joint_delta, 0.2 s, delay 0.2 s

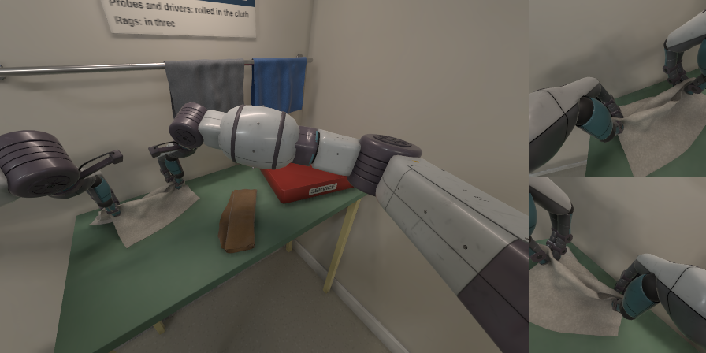R joints 120 24 -79 91 61 -64 38, 859 97 67, 3 6 -100, 85 52 6, 3, tips 22 48 151, 30 71 153, 6 73 154. L joints 124 59 -86 118 51 -82 90, 773 252 69, 10 -11 -99, -90 -44 -4, 0, tips 22 -49 151, 29 -68 153, 6 -71 154. Torso joints 268. Base. Head -17 33. Camera 266 -26 437, 80 -25 -54, -29 -96 0

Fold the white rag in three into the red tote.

R506504503509504494507497t500503499i500498499m500500500 L508501502508501489504500t500496499i500503499m500500500 B500500500
